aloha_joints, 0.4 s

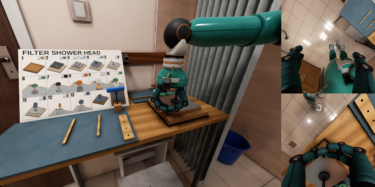R joints 2 83 0 134 78 -86 28, 282 -370 62, 1 2 -100, 96 29 2, 0, tips 0 -9 129, 12 7 130, -12 4 129. L joints 123 76 -67 115 -54 104 -17, 342 184 388, -1 0 -100, 0 -100 0, 126, tips 0 75 145, 12 -74 147, -12 -74 147. Torso joints 464. Base. Head -52 22. Camera 165 -73 250, 58 -73 -37, -78 -62 0
[2.149, 1.321, -1.176, 2.004, -0.937, 1.819, -0.298, 1.00, 0.000, 0.075, 0.145, 0.012, -0.074, 0.147, -0.012, -0.074, 0.147, 0.042, 1.456, 0.003, 2.344, 1.368, -1.499, 0.487, 0.00, 0.000, -0.009, 0.129, 0.012, 0.007, 0.130, -0.012, 0.004, 0.129, 0.464, 0.000, 0.000, 0.000, -0.900, 0.383]

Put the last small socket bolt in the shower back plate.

[2.149, 1.321, -1.176, 2.005, -0.938, 1.819, -0.298, 1.00, 0.000, 0.075, 0.145, 0.012, -0.074, 0.147, -0.012, -0.074, 0.147, -0.413, 1.366, 0.491, 2.280, 1.405, -1.537, 0.578, 0.00, 0.000, -0.008, 0.128, 0.012, 0.005, 0.129, -0.012, 0.004, 0.129, 0.465, 0.000, 0.000, 0.000, -0.899, 0.383]
